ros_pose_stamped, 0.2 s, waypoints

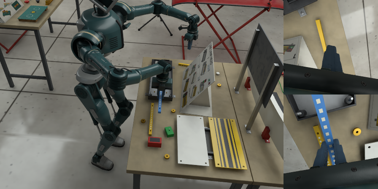R 456 -155 101, 0 1 -100, 97 23 0, 15. L 512 385 137, 1 -1 -100, 31 95 0, 0. Base. Camera 695 -1267 1092, -23 72 -66, 94 33 3
right_pose: {position: {x: 0.4560, y: -0.1553, z: 0.1008}, orientation: {x: -0.619, y: -0.785, z: -0.001, w: 0.003}}
right_gripper: {position: 0.0148}
left_pose: {position: {x: 0.5124, y: 0.3849, z: 0.1373}, orientation: {x: 0.158, y: 0.987, z: -0.003, w: 0.008}}
left_gripper: {position: 0.0000}
base: {forward: 0.0000, left: 0.0000, turn_left: 0.000}

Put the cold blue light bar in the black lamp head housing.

right_pose: {position: {x: 0.4541, y: -0.1493, z: 0.1016}, orientation: {x: -0.619, y: -0.786, z: -0.001, w: 0.003}}
right_gripper: {position: 0.0000}
left_pose: {position: {x: 0.5127, y: 0.3824, z: 0.1330}, orientation: {x: 0.140, y: 0.990, z: -0.004, w: 0.008}}
left_gripper: {position: 0.0003}
base: {forward: -0.0002, left: -0.0002, turn_left: 0.000}
